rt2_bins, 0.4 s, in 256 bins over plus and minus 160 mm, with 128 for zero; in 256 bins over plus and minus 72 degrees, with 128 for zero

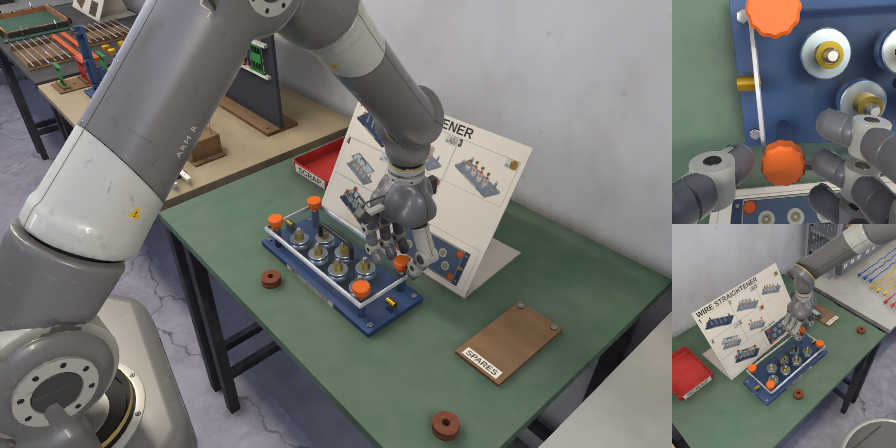R 601 176 93, 0 0 -100, -7 100 0, 40, tips 0 -33 175, 30 30 178, 0 30 178, -30 30 178. Base. Camera 161 -420 725, 37 71 -60, 88 -48 -4

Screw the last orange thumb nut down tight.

0 128 128 128 128 128 214 187 128 128 128 128 128 128 128 128 128 128 128 128 128 128 128
